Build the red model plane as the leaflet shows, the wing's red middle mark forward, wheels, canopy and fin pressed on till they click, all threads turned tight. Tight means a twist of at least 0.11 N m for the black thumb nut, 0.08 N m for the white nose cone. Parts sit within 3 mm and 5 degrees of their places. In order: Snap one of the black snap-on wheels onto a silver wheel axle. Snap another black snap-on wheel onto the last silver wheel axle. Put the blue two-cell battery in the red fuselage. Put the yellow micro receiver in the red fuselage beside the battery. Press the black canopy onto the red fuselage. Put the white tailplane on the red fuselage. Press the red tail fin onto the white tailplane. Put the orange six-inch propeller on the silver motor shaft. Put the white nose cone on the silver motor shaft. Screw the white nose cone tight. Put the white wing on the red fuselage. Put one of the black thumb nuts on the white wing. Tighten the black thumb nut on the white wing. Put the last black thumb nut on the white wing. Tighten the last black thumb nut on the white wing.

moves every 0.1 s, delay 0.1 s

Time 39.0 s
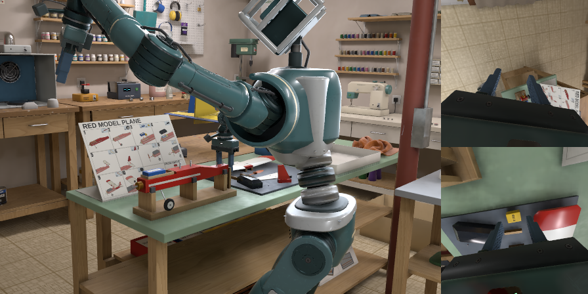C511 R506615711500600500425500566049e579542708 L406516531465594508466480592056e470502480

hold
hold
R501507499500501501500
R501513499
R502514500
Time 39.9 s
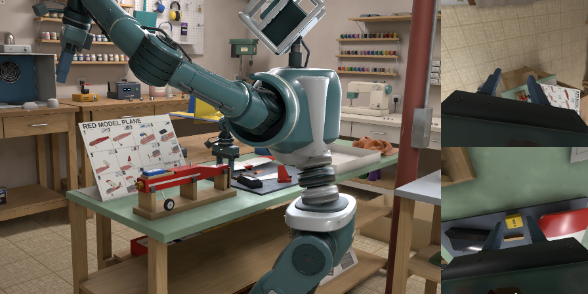C511 R506622711499600500426499567049e579543708 L406516531465594508466480592056e470502480

hold
hold
R500500500500501500460
R500500500500501500460
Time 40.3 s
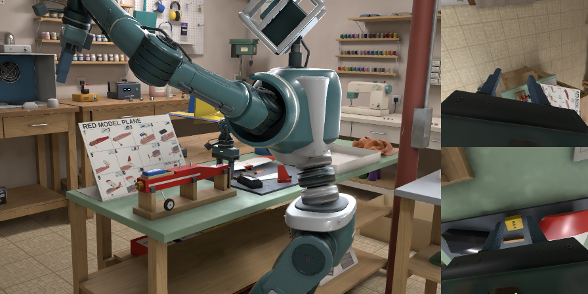C511 R506623711499600500426499567049e578544708 L406516531465594508466480592056e470502480

R500500500500500500460
R500500500500500500465
hold
hold
R499487498
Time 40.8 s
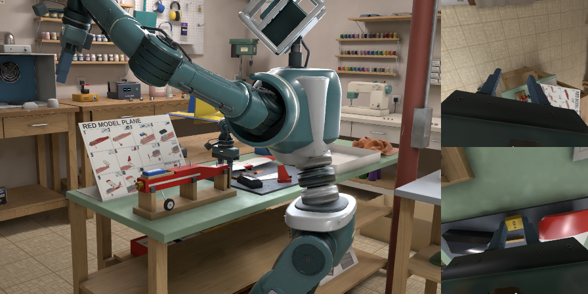C511 R506623711499600500426499568033e578544708 L406516531465594508466480592056e470502480

R497473495
R489463484e497489502
R482459473
R476459463
